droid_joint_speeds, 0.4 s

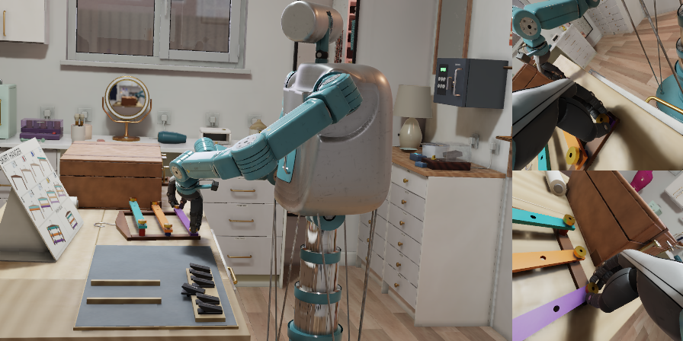R joints 8 17 -17 111 -17 -97 67, 423 -298 36, 1 1 -100, 60 -80 0, 16, tips 16 32 123, 24 64 125, 7 62 124. L joints 60 25 -83 86 89 -55 -53, 394 21 36, 0 1 -100, 22 98 1, 15, tips 16 -30 124, 24 -60 126, 6 -62 125. Torso joints 410. Base. Camera 559 2048 530, -16 -97 -15, -99 16 5

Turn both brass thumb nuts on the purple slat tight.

[0.15, -0.24, 0.04, -0.21, -0.31, -0.29, 0.34, 0.98, 0.000, 0.000, 0.000, 0.000, 0.000, 0.000, 0.000, 0.000, 0.000, 0.05, -0.19, 0.04, -0.32, 0.26, -0.38, -0.71, 0.99, 0.000, 0.000, 0.000, 0.000, 0.000, 0.000, 0.000, 0.000, 0.000, 0.000, 0.000, 0.000, 0.000]
